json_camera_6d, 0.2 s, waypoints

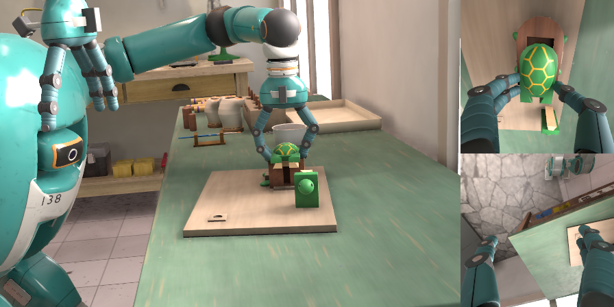R -206 -60 775, 8 97 23, 28 -24 93, 126, tips 0 -75 146, 12 74 147, -12 74 147. L 108 -5 1101, 6 97 25, 99 -3 -12, 50, tips 0 34 145, 12 -33 146, -12 -34 146. Base. Camera 1122, -8 -97 -23
{"right": {"position": [-0.206, -0.060, 0.775], "rotation": [-0.957, 0.007, 0.290, 0.280, -0.242, 0.929], "gripper": 0.126, "thumb": [0.000, -0.075, 0.146], "index": [0.012, 0.074, 0.147], "middle": [-0.012, 0.074, 0.147]}, "left": {"position": [0.108, -0.005, 1.101], "rotation": [0.110, -0.255, 0.961, 0.992, -0.034, -0.123], "gripper": 0.050, "thumb": [0.000, 0.034, 0.145], "index": [0.012, -0.033, 0.146], "middle": [-0.012, -0.034, 0.146]}, "base": [0.000, 0.000, 0.000]}

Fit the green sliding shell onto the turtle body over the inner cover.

{"right": {"position": [-0.206, -0.060, 0.775], "rotation": [-0.957, 0.007, 0.291, 0.280, -0.241, 0.929], "gripper": 0.126, "thumb": [0.000, -0.075, 0.146], "index": [0.012, 0.074, 0.147], "middle": [-0.012, 0.074, 0.147]}, "left": {"position": [0.109, -0.008, 1.119], "rotation": [0.109, -0.260, 0.959, 0.992, -0.032, -0.121], "gripper": 0.035, "thumb": [0.000, 0.011, 0.139], "index": [0.012, -0.015, 0.142], "middle": [-0.012, -0.016, 0.142]}, "base": [0.000, 0.000, 0.000]}
